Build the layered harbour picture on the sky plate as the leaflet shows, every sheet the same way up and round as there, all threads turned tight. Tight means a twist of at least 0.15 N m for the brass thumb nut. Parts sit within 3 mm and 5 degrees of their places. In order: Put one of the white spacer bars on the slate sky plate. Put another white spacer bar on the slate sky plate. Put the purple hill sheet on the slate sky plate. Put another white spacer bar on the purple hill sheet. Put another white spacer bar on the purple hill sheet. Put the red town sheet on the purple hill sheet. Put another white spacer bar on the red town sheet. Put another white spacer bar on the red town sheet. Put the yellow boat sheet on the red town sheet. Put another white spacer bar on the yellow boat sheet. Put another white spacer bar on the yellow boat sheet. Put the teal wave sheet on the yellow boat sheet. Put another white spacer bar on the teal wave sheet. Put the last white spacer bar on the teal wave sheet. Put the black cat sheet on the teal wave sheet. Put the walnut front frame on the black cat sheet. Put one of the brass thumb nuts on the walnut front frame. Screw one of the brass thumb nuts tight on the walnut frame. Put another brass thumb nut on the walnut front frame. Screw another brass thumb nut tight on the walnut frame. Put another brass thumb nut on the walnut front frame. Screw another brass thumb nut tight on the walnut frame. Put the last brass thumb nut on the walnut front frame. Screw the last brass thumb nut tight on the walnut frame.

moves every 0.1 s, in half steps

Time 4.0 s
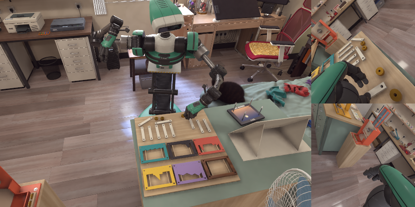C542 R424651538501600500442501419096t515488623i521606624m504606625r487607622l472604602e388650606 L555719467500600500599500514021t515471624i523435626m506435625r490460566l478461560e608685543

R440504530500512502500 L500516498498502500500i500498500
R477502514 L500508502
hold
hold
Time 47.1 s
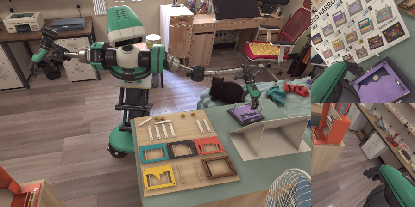C542 R335654497500600500429500430096t515488623i521606624m504606625r487607622l472604602e325662572 L650709490500600498463502593078t515500624i524407625m506406626r490460566l479460559e574690549

L471394492502510500500
L439416482502520500500
L410452474502530500500
L390486470502536502500e487530515
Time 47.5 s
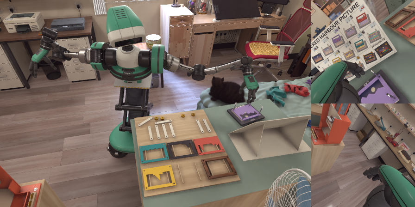C542 R335654497500600500429500430096t515488623i521606624m504606625r487607622l472604602e325662572 L636691486501600499479501598078t515500624i524407625m506406626r490460566l479461560e575688549

L381506468502538502500
L379516467500538502500
L385516468498536502500
L398516473500532504500
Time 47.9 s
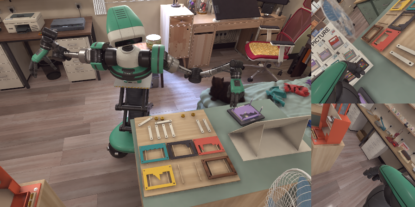C542 R335654497500600500429500430096t515488623i521606624m504606625r487607622l472604602e325662572 L612694479501600500504500600078t515500624i524407625m506406626r490460566l479461560e571696551

L422512480500526504500
L447508486500518502500
L471506492498510502500
L488504497
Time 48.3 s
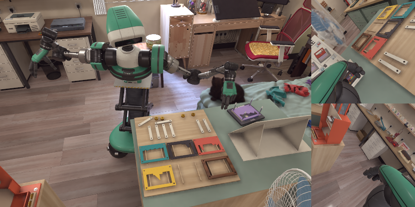C542 R335654497500600500429500430096t515488623i521606624m504606625r487607622l472604602e325662572 L602696477501600500515500599078t515500624i524407625m506406626r490460566l479461560e569699552

hold
hold
hold
L488502495500504500500t500495500i500505500m500505500
L471504490500510500500t500489500i500511500m500511500
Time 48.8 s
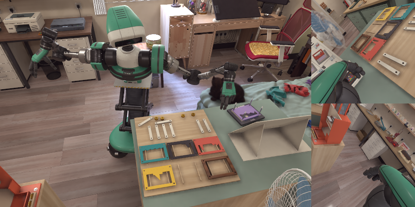C542 R335654497500600500429500430096t515488623i521606624m504606625r487607622l472604602e325662572 L601696476500600500516500599076t515499624i524408625m506407626r490460566l479461560e569699552

L445510484500518500500t500488500i500512500m500512500
L420514480500526500500t500489500i500512500m500512500
L398518473500532500500t500490500i500512500m500512500
L385520468500536500500t500490500i500512500m500513500e492510501
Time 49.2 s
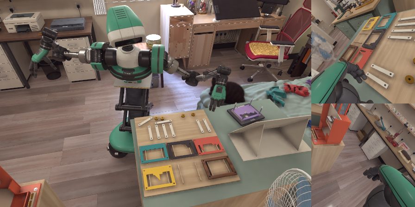C542 R335654497500600500429500430096t515488623i521606624m504606625r487607622l472604602e325662572 L583700471501600500536500593043t515483625i524425626m506425626r490460566l479461560e567702551

L377522465500538500500t500491500i500510500m500511500
L375522465500540502500t500491500m500506500
L375522467500540502500t500497499i500503499m500503499
L375520465498540502500t501486496i499509498m500508497r500500498l500499498
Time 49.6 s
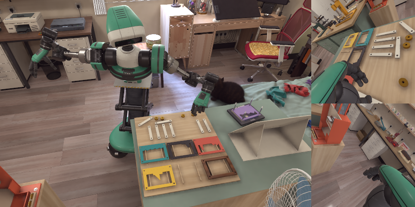C542 R335654497500600500429500430096t515488623i521606624m504606625r487607622l472604602e325662572 L557705464501600501561499579026t515474624i523434625m506434625r490460566l479461560e566703549

L375520465498540502500t500498500i500501500m500501500r499500500l501500500
L375520465498540502500t501492499i500503500m500503499r500500499l500500499
L375522467498540500500t500505502i501496501m500496501r500500501l500500501
L375522467498540500500
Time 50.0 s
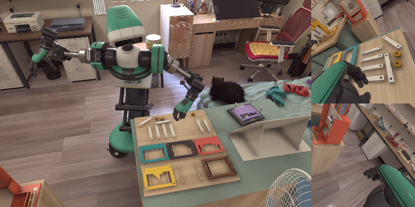C542 R335654497500600500429500430096t515488623i521606624m504606625r487607622l472604602e325662572 L531709457501600500581499559019t515470624i524436625m506435624r490460566l478461559e569700541

L375522465498540502500
L375522465498540502500
L377520465498540502500
L379520465498538502500
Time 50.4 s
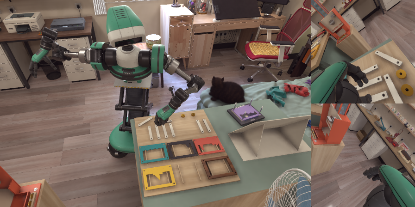C542 R335654497500600500429500430096t515488623i521606624m504606625r487607622l472604602e325662572 L505714450501600501594499533024t515473624i524434625m506434625r490460566l478461560e567695524

L394520470498534502500
L414522476498526502500
L449526486498516502500
L477526492
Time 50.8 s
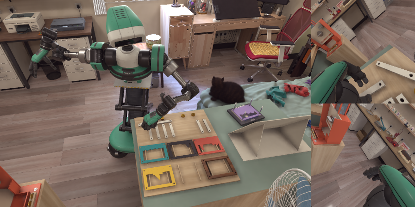C542 R334654497500600500429500430096t515488623i521606624m504606625r487607622l472604602e325662572 L490720445500600501598500517024t515473624i524434625m506434625r490460566l478461560e556700511

L496516496
L500506500498500500500
hold
hold
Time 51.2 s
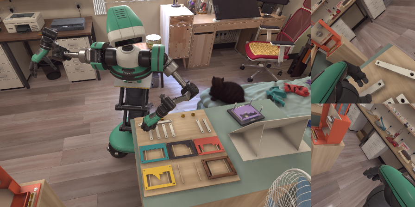C542 R335654497500600500429500430096t515488623i521606624m504606625r487607622l472604602e325662572 L490721445500600500598500517024t515473624i524434625m506434625r490460566l478461560e556701511

L500504500
L500510500
L500516500
L500518500
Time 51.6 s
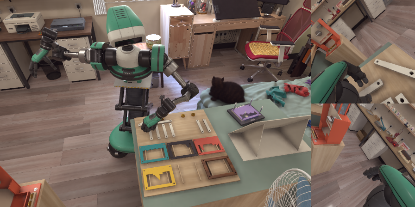C542 R335654497500600500429500430096t515488623i521606624m504606625r487607622l472604602e325662572 L490724445500600500598500517024t515473624i524434625m506434625r490460566l478461560e556702512

L500518500
L500514500
hold
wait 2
Lt500494500i500505500m500504500
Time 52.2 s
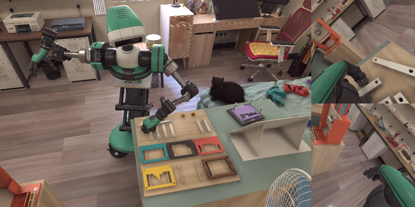C542 R335654497500600500429500430096t515488623i521606624m504606625r487607622l472604602e325662572 L490726445500600500598500517024t515473624i524434625m506434625r490460566l478461560e556703513

hold
Lt500494500i500505500m500504500
Lt500495500i500504500m500504500
Lt500499500i500501500m500499500
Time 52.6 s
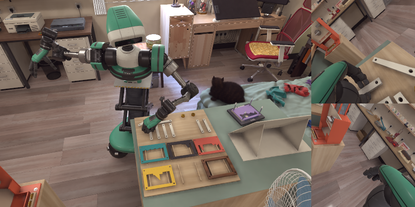C542 R335654497500600500429500430096t515488623i521606624m504606625r487607622l472604602e325662572 L490726445500600500598500517015t515468625i524439626m506438625r490460566l478461560e556702513

L500502500t500495498i499502499m500501499r500500499l501500499
Lt501490496i499504498m500503498r500500497l501500497
Lt501488496i499505498m500504498
Lt501490497m500504499r500500497l501500497
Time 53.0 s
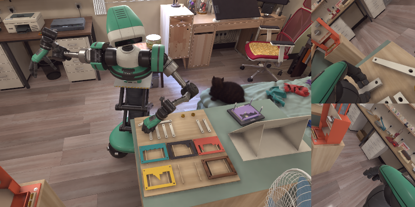C542 R335654497500600500429500430096t515488623i521606624m504606625r487607622l472604602e325662572 L490726445500600500598500517012t515466624i524439625m506438624r490460563l479461557e556703513

Lr500500497l501500498
Ll501500498
Lr500500497l500500498
Ll500500498
L500494500
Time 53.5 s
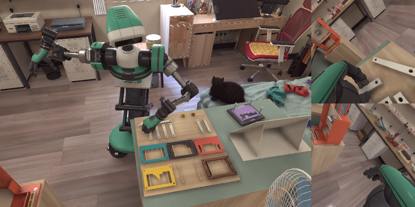C542 R335654497500600500429500430096t515488623i521606624m504606625r487607622l472604602e325662572 L490726445500600500598500517012t515466624i524439625m506439625r490460560l479461554e556703513

L500480500r500499497l500499498
L508458501500496500500
L522432502500488500500
L550424502500470500500
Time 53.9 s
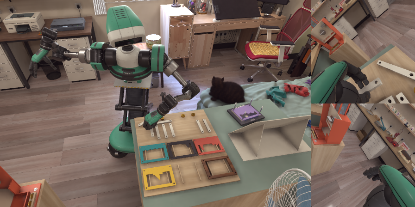C542 R334654497500600500429500430096t515488623i521606624m504606625r487607622l472604602e325662572 L493716445500600500597500523012t515466624i524439625m506439625r490459557l479460552e558700512

L586436504500450500500r500499499l500499499e552468548
L615454506502436502500e562466578
L627468509502428502500e559466590
L629476509502426500500m499505498r499498499e543478589
